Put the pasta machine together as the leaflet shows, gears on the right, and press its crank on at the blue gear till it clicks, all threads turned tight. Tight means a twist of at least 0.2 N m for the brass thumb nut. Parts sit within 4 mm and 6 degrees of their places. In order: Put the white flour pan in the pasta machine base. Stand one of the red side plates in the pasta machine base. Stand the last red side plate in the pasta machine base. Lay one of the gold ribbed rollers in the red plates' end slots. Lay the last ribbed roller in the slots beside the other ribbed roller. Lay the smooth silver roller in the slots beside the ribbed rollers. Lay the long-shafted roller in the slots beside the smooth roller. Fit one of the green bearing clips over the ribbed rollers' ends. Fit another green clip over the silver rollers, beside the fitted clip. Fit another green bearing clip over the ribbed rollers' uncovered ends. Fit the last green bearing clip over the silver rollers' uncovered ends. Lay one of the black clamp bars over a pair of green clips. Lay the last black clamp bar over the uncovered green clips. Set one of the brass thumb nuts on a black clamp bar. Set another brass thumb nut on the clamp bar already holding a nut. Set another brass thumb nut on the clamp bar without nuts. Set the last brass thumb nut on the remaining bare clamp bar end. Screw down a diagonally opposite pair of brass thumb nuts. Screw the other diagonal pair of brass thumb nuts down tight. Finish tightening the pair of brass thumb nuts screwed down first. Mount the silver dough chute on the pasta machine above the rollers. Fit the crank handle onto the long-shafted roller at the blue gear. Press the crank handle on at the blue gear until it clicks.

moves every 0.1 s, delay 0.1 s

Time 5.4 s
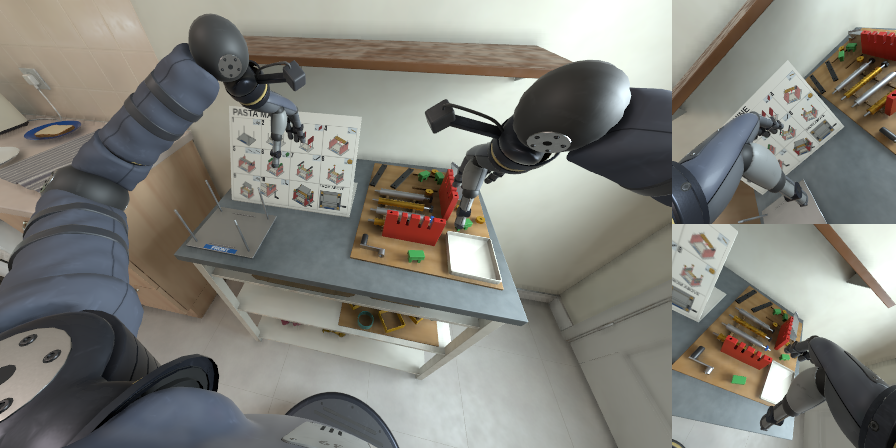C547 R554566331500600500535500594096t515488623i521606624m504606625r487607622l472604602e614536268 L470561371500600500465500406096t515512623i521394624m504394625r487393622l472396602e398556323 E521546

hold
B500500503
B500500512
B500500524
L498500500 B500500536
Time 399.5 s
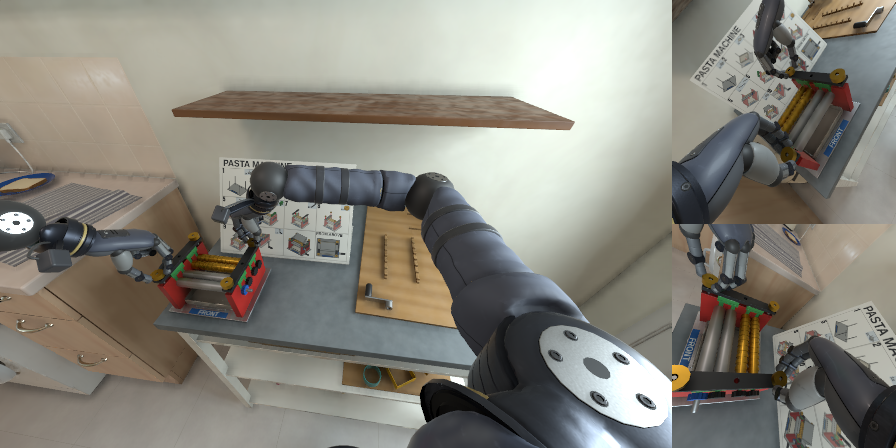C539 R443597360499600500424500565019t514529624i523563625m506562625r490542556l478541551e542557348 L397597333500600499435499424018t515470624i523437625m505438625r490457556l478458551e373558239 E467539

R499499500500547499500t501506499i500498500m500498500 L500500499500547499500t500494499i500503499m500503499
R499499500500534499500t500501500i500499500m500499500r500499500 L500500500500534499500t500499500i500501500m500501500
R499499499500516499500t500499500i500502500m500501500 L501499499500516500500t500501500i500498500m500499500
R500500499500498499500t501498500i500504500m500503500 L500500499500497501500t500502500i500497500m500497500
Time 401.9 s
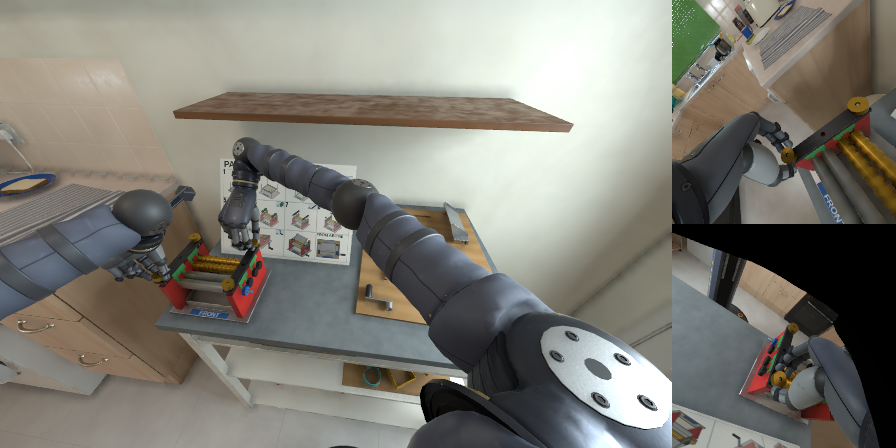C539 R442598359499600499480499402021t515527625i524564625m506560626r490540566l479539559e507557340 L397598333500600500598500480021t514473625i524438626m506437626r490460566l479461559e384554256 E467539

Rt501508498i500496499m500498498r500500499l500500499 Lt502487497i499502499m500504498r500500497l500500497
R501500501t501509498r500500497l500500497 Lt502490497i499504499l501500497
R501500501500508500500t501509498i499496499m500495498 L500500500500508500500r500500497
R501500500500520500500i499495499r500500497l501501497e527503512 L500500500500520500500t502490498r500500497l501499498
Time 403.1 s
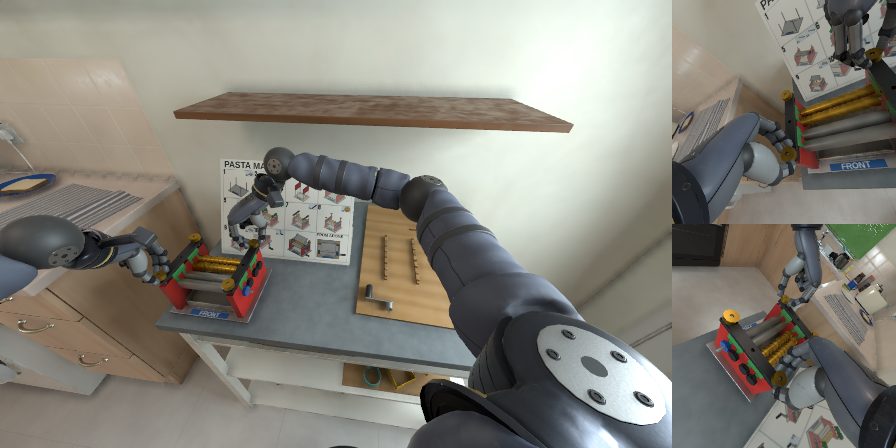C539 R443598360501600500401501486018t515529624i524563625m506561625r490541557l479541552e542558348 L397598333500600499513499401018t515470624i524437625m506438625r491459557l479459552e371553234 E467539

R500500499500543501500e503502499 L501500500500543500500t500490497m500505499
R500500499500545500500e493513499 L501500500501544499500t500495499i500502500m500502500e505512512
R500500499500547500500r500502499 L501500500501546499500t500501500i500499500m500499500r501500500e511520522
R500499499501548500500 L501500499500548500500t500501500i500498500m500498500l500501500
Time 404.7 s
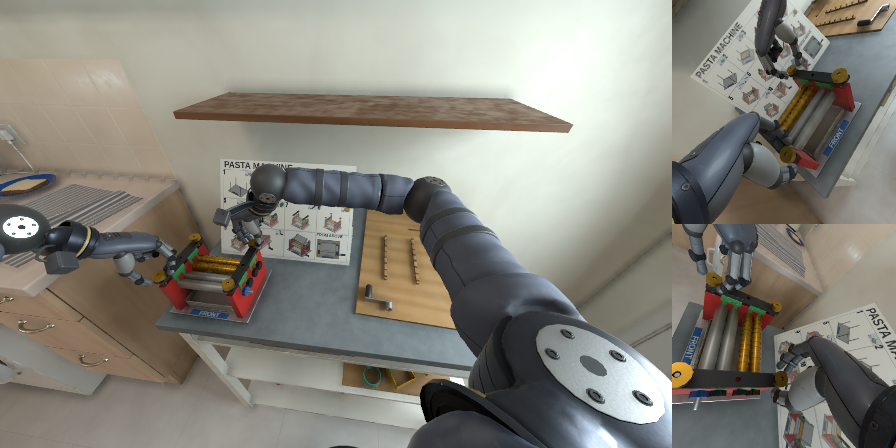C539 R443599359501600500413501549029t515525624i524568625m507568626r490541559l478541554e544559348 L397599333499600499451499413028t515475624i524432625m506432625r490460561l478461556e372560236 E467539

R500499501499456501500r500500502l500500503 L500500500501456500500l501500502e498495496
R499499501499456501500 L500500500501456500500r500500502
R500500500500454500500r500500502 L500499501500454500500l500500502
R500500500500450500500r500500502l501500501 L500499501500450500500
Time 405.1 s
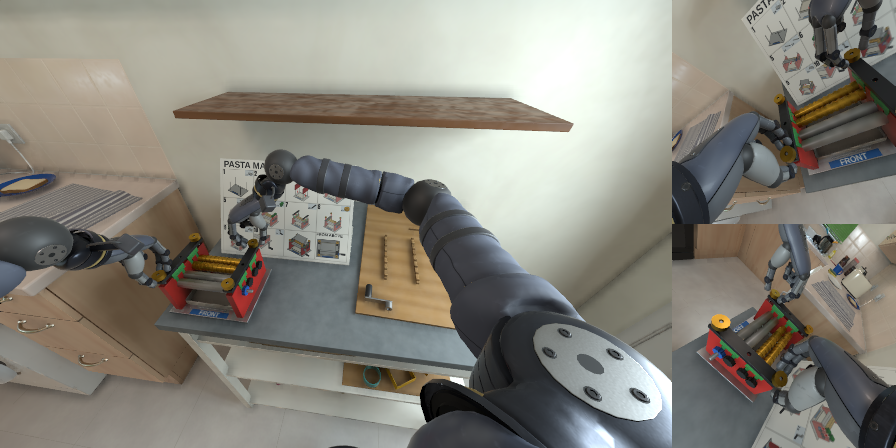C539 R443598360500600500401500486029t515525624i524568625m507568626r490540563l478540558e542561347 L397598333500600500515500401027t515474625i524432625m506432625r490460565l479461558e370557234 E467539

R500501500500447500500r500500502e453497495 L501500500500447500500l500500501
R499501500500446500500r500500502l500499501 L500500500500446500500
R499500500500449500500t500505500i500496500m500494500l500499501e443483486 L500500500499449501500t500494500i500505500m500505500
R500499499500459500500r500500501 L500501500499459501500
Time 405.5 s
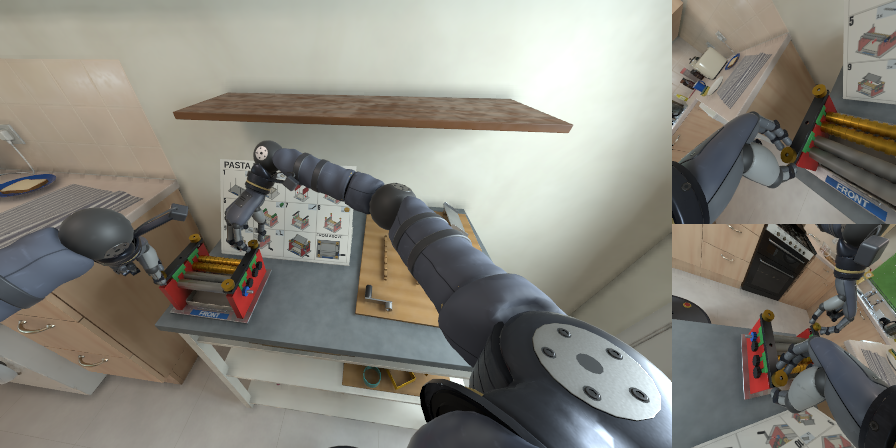C539 R442599359500600499447499415028t515525624i524568625m507568626r490540565l478539559e516560344 L397599333501600501585500447027t515474625i524432625m506432625r490460566l478461560e379556250 E467539

R500499500501472500500t500505500i500496500m500494500 L501500499499471500500t500499500i500505500m500505500
R501500500501486499500t500499500i500496500m500494500 L501500499499485500500i500505500m500505500
Ri500498500m500499499 Li500505500m500501500
R501500500501499499500t500506499m500498499 Lt501493498i499501499m500502498
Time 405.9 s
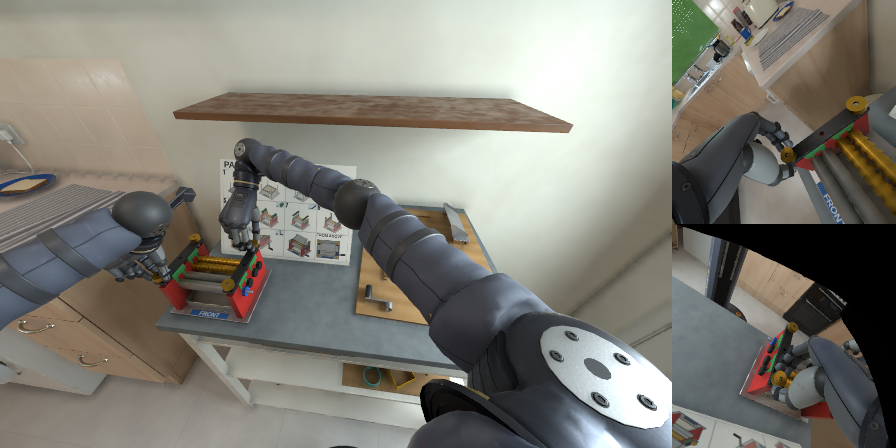C539 R442599359499600499479499402020t515528625i524564625m507562626r490540566l478539560e507557340 L397599333500600501598500480021t514473625i524438626m507437626r490460566l478461560e384557256 E467539

R501500501t501511498i499497499m499496498r500500498l501500498 Lt501487497i499502499m500503498r500499498l500500498
Rt501513496i499495498m499494497r500500497 Lt501487497m499504498r500500497l501500497
Rt501511497r500500497l501500497 Lt501490498i499504499r500500497
R500500500500504500500t502516495i499491497m500490496r500500497 L500500499500504500500t501488497i499506498m500507498r500500497l501499497
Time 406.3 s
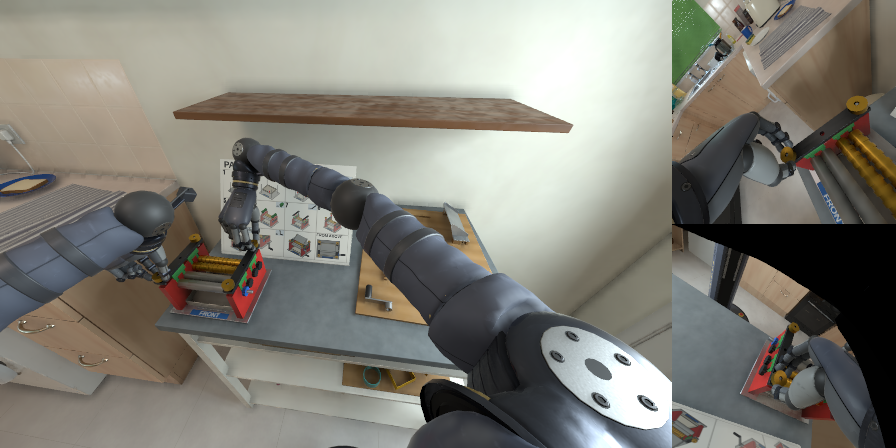C539 R442599360500600500480500402018t515530624i524564625m506562625r490540564l479539558e506557340 L397599333500600500598500480018t514470624i524438626m506436625r490460564l479461558e384557257 E467539

R500499500500517500500t503526491i498486496m500486494r500500497l500500498 L500500500500516500500t502481494i498510496m500510496r500500497e490495488
R501499500500528500500t503530488i497484495m500485493r500500497l500500498e537508514 L500500500500527500500t502478492i498511496m500511495r500500497l500500498
R501499500500532500500t504530488m499485493r500500497l500501498 L500499499500532500500t502476492r500500497l500500498
R501499500500529500500t506530488r500501497l501501498 L500499500500529500500t502474490i498512496m499512495l500499498
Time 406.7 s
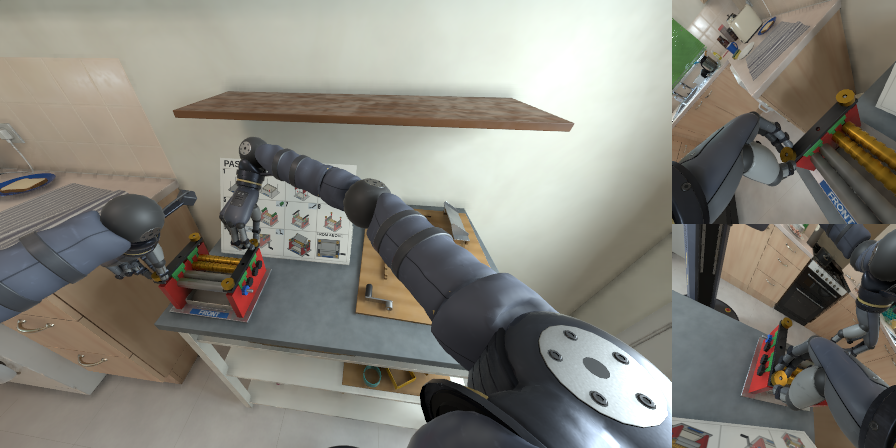C539 R442598360500600500459500409016t513531624i524562625m507561625r490540560l479539555e515558343 L397598333500600500591500459017t515470624i524439625m506437625r490460561l479460555e380555252 E467539

R501499500500517501500t508530488l500501498 L500499500500516500500t502471488i498514495m499514494r500499497l500499498
R500499500r500501498l500501498 Lt501470488l500499498
Lt500477492i497511496m500511496r500499498
Lt501475491i497512496m500512495r500499499l500499499
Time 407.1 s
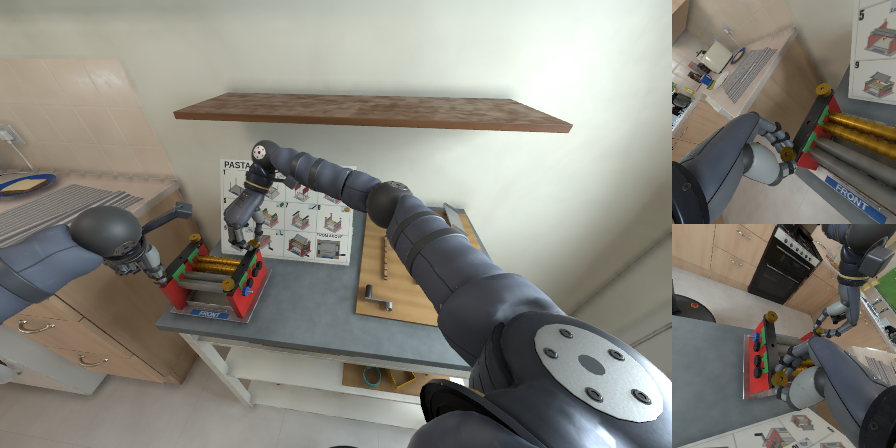C539 R443599360500600500436500423016t511531624i523561625m506561625r490541557l479541552e524561346 L397599333500600500577500436016t516469624i525439625m506438625r490459557l478459552e377555246 E467539

Rt510530488r499501499l500501499 Lt502471489i497514495m500513494
Lt502470488m500514494r500498499
hold
R500499499 Lt502470487m499514493
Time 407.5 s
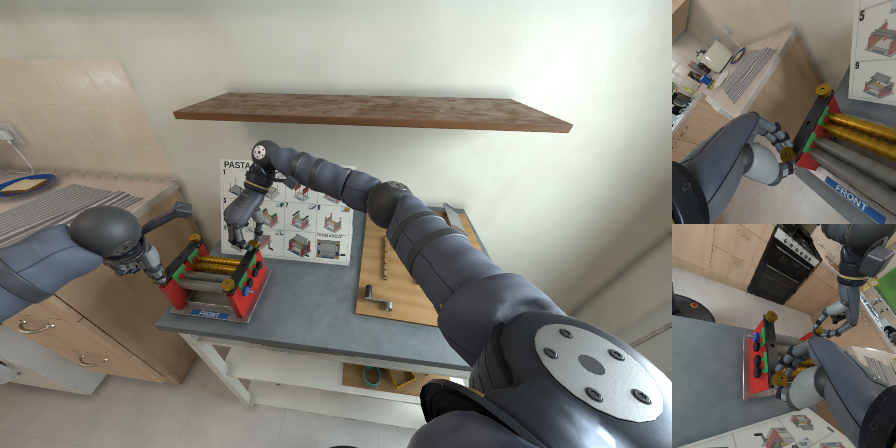C539 R443599360500600500436500423016t512531624i523562625m506561625r490542556l478542551e524561346 L397599333500600500577500436016t515469624i524439625m506438625r490458556l478458551e377555246 E467539

hold
hold
R500499499500514499500 L500499500500514500500m500514494
R500499499500527499500t510531487r500501500e527500505 L499499500500528499500
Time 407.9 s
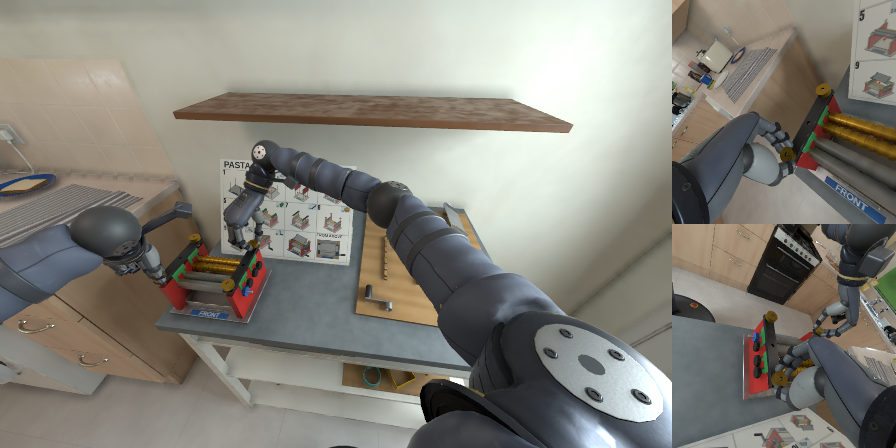C539 R443599359500600500430500428016t512530624i523561625m506560625r490542556l478542551e527561346 L397599333500600500572500431016t515469624i524439625m505438625r490457556l478458551e376556245 E467539

R500499499500532500500 L499499499500533499500
R500499499500531501500 L500499500501530500500
R500499499500520501500 L500499500501519500500
Lt501470488
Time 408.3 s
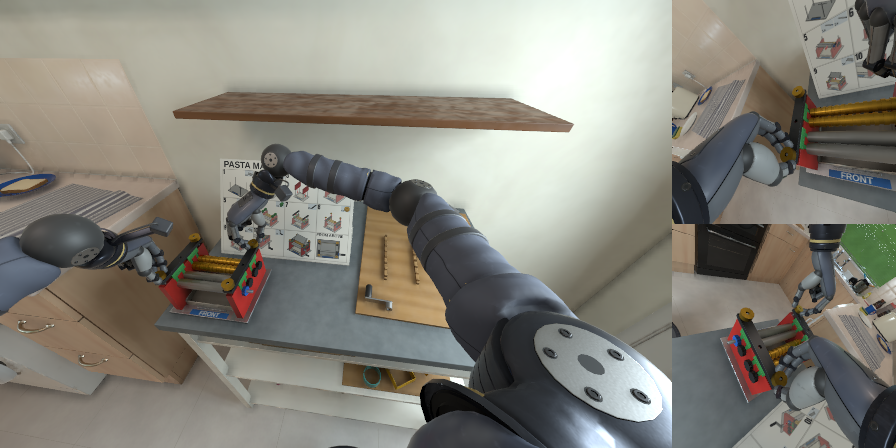C539 R443599359500600500409500460016t511530624i523561625m506561625r490543556l478542551e536561347 L397598333500600500541500409016t515469624i524439625m506438625r490457556l478458551e372557238 E467539

Rt512531487m499484492
hold
R500499499500502500500 L500499500500503500500
R500499499500509500500 L500500500500513500500
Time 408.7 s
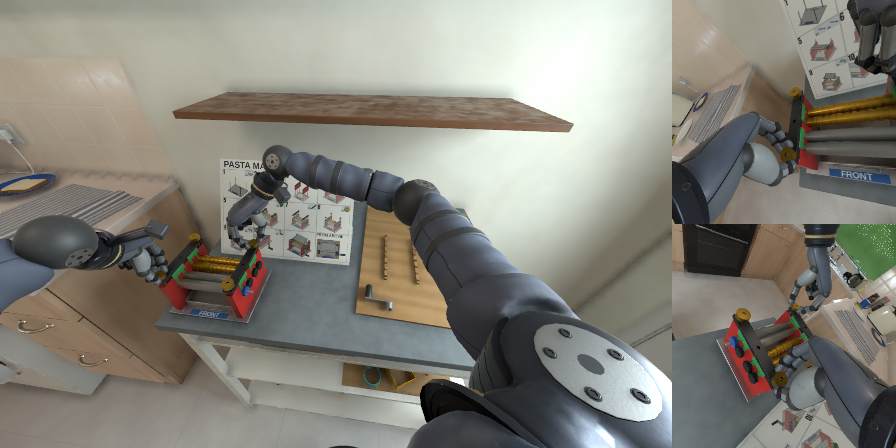C539 R442599359500600500408500462015t511530624i523561625m505560625r490543556l478542551e538561347 L397598333500600500538500408016t515469624i524439625m506438625r490457556l478458551e372557237 E467539

R500499499500516500500t513531487 L500500500500523500500t500470488
R500499499500519500500e512492501 L500499499500528500500
R500499499500519500500 L500499500500527500500
R500499499500512500500 L500499500501517500500
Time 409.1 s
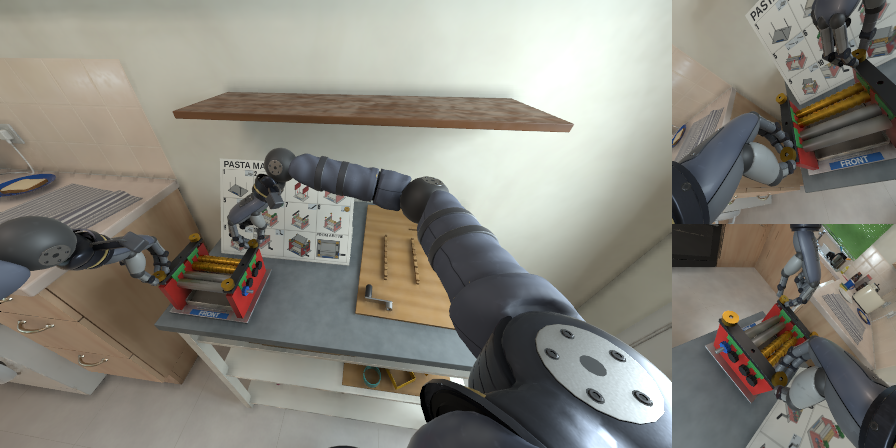C539 R443599359500600500401500483015t511530624i523561625m505560625r490543556l478542551e542560347 L397598333500600500506500400016t515469624i524439625m506438625r490457556l478458551e371558234 E467539

Rt514531487
L500499500500501499500
Lt499469487m500513494
L500499500500500500500
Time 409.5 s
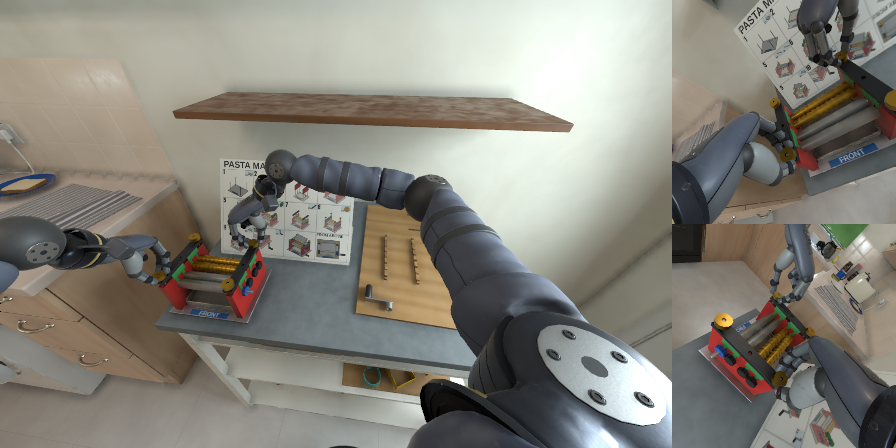C539 R443599359500600500401500489016t511530624i523561625m505560625r490543556l478542551e543559347 L397598333500600500496500400016t515470624i524439625m506438625r490457556l478458551e370559233 E467539

R500499499500502500500t515532486i498486494 L500499500500502500500
R500499499500509500500 L500499500500512500500e500499500
R500499499500517500500 L500500499500522500500
R500499499500521500500 L500499499500526500500
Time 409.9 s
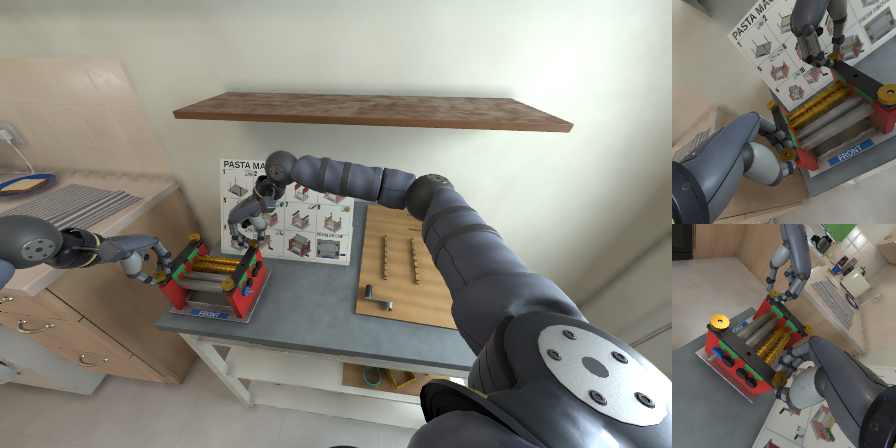C539 R443599360500600500400500498015t511531624i524561625m505560625r490543556l478542551e544558347 L397599333500600500484500401016t515470624i524439625m506438625r490457556l478458551e370559233 E467539

R499499498500519500500 L500499500500526500500
R499498497500512500500t516530487i496483493m501488494 L500499500501517500500t497469487
hold
hold
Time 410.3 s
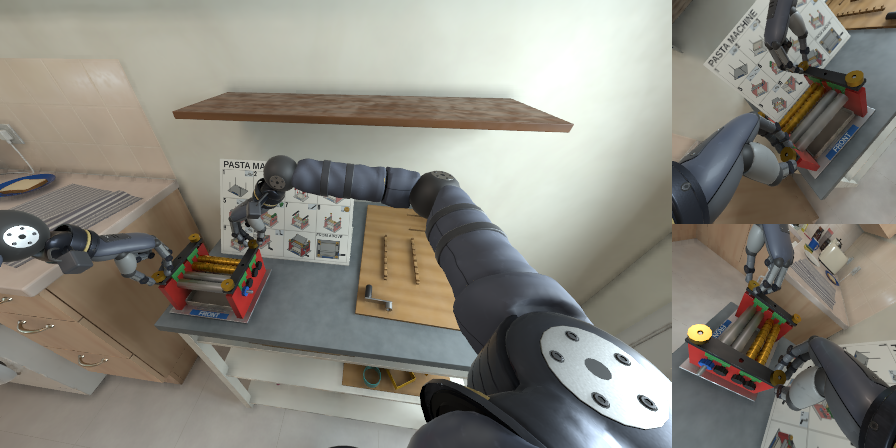C539 R443599360500600500402500520013t512532624i525562625m506558624r490543556l478542551e546557347 L397599333500600500456500410016t516470624i524439625m506438625r490457556l478458551e371561234 E467539

hold
R498498495500503500500 L500499499500510500500
R498498495500505500500 L500499499500519500500
R499498495500505500500 L500500500500522500500
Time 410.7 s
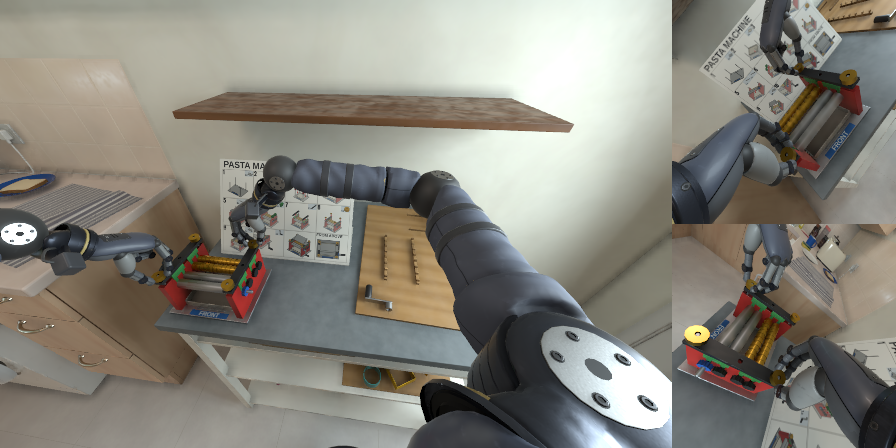C539 R443599360500600500403500523014t512532624i525562625m507558624r490543556l478542551e546556347 L397599333500600500445500417016t516470624i524439625m506438625r490457556l478458551e372562236 E467539

R499498495500504500500t517531486i495482493 L500499500500521500500
R498498495500503500500 L500499499500514500500t494469487m500512495
hold
R498498494
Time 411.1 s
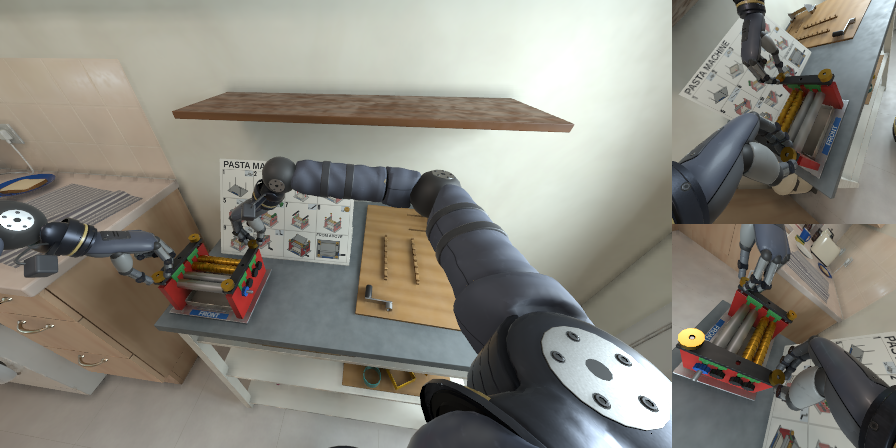C539 R443599360500600500404500527013t513532624i522563625m507556624r490543556l478542551e546556347 L397599333500600500430500429016t517470625i524439625m506439625r490457556l478458551e374562239 E467539

hold
Rt513523491i499486495m499492496 Lt496477491i498511496m500509496
R498498493499497500500t505508498i500495499m499497499 L500499499500498500500t497492498i499504499m500503499e499496499
R498498493499495500500t500499500i500501500m500501500 L500499499500495500500t500501500i500499500m500499500
R498499494500492500500t500498500i500502500m501502500 L500500499500491500500t500502500i500498500m500498500
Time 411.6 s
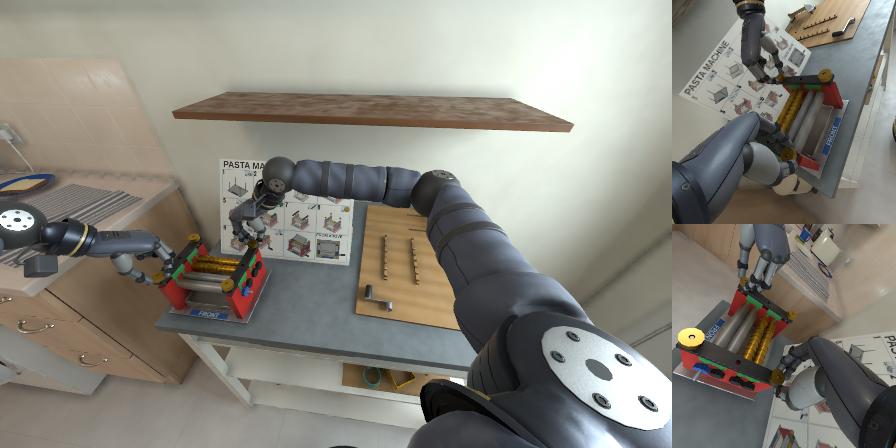C539 R443599360500600500403500526014t513532624i522564625m507556624r490543556l478542551e546556347 L397599333500600500431500428017t517471625i524439625m506439625r490457556l478458551e373562239 E467539

R498499494500490500500t501497500i500503500m501503500 L500500498500486500500t499502500i500497500m500497500
R499499495500486500500t502497500i500503500m501504500 L500500498500474500500t499503500i500496500m500496500
R499499496500481500500t503494500i501506500m500510500r500499502l501498502 L500500499500463500500t499504500i500495500m500494500r500502504l500502504
R499499496500477500500i501503500m499511500r500498506l500499503 L501499498500458500500t499503500i500496500r500501504l500501503
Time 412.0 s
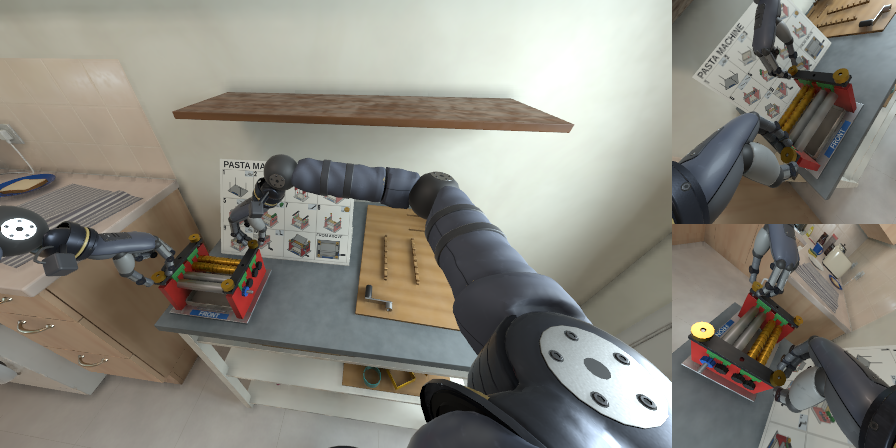C539 R443599360500600500401500511022t513527624i522568625m507561625r490543556l478542551e545557347 L397599333500600500450500413024t517474625i524435625m506435625r490457556l478458551e372561235 E467539

R500500499500476500500t502497500i501500500r500498506l501498506 L501499499500457500500t498501500r500502506l501502505
R501501501500476500500t501500501i501498500m499502501r500500502l500499504 L500500501500457500500r500500504l500500503e501489504
R500501501500476500500m500499501r500500502l500500503 L500500501500459500500r499500503l500500503
R500500501500478500500t500501500m500498500r500499503l500500502 L500500500500465500500t500499500r500500502l500500502
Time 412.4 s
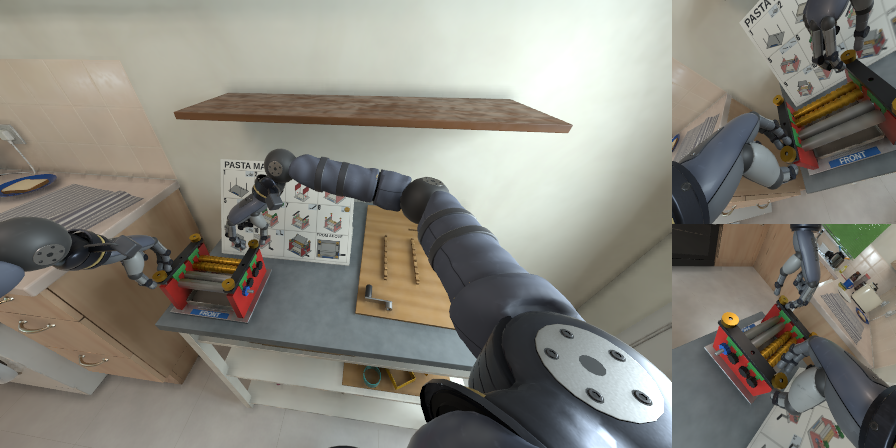C539 R442599359500600500403500476033t515523624i523570625m506571625r490541562l479539557e541560348 L397599333500600500511500401031t515477625i524431625m506431625r490459562l478460556e370557234 E467539

R500500500500481500500t500505500i500496500m500496500r500499504l501499503 L501500500500474500500t500494500i500504500m500504500r500501503l501501503
R500500500500489500500t500506500i500495500m500495500 L500499500500486500500t500493500i500505500m500505500
Ri500495500m500495500 Lt500494500i500505500m500505500
Rt499500500i500495500m500495500 Lt500499499i500505500m500505500
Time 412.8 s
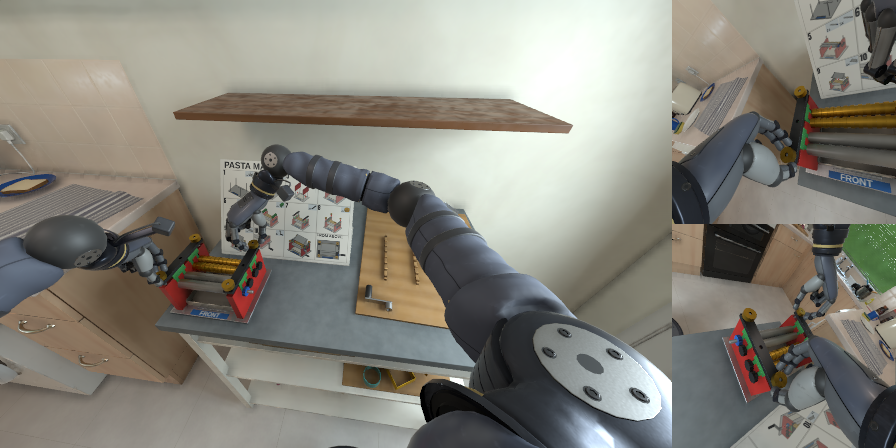C539 R442599359499600500413499452025t516527625i523566626m506567626r490540566l479539560e535562347 L397599333500600500548500412023t515472625i524434625m506434625r490460565l479461559e372556238 E467539

R500499499i500495500m500495500 Li500503500m500505500
Ri500499500m500495500 Lt500498500i500501500m500501500
Rt501509498i500497499m500498499l500500499 Lt501486497i499506498m500504498r500500499l500500499
Rt502522493i499492497m500494496r500501498l500500498 Lt502474491i498511496m500509495r500500497l500500497
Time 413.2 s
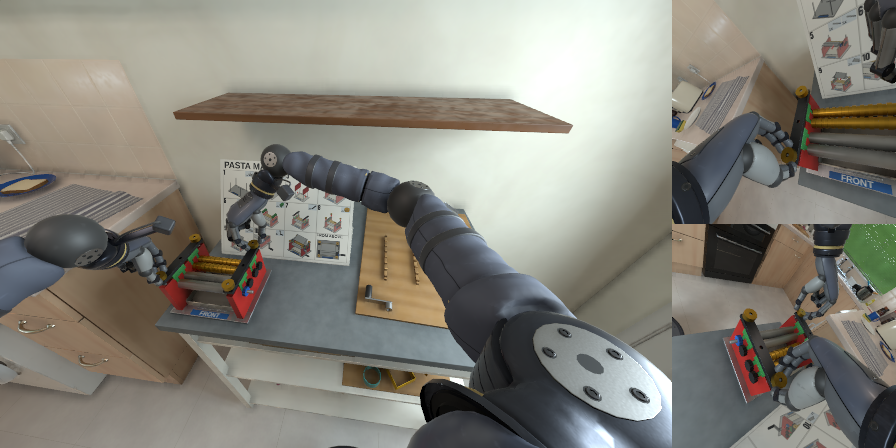C539 R442599359499600500413499451021t515526625i524562626m506562626r490540566l479539560e535562347 L397599333500600500548500413020t515472625i524437626m506438626r490460566l479461560e373556239 E467539

Rt503529489i498487495m499489494r500500497l501500497 Lt503467486i497516494m499513493l501500497
Rm499488494r500500497 Lt504469487m499513494r500500497l501499497
R499499500500502500500t503527490i497487495m500487494r500500497l501501497 L500500500500502500500r500500497l501499497
R499499500500513500500i497486495r500500497e511495501 L500500500500513500500
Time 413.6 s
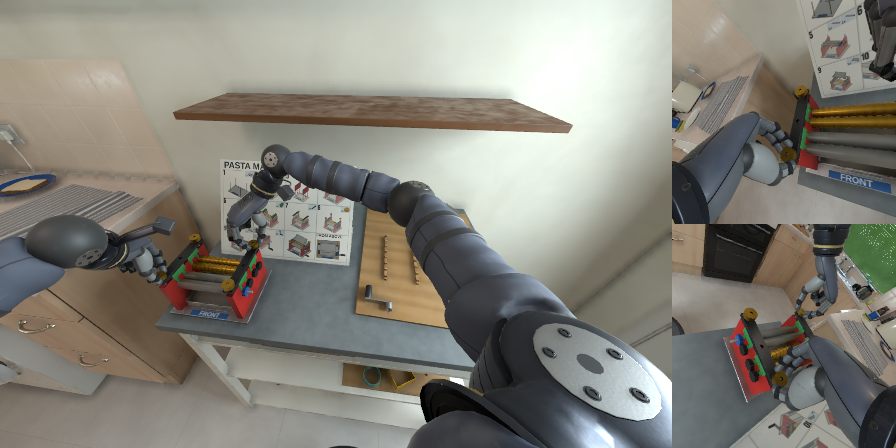C539 R443599359500600500412500452016t515530624i524561625m505562625r490540563l479539557e535562347 L397599333500600500548500412016t514469624i523437625m506439625r490460563l479461556e372556238 E467539

R499499500500525500500t503529488m500487494r500500497l500500498 L500500500500525500500r500500497l500500498
R500499500500531500500t504530488i498485495r500500497l500500498 L500500500500531500500e494499486
R500499500500531500500l500500498 L501500501500530500500t501471488i498517494r500499497l500500498
R499499501500520500500t510530488i497487495m499486494r500501498l500501498 L501500501501519500500
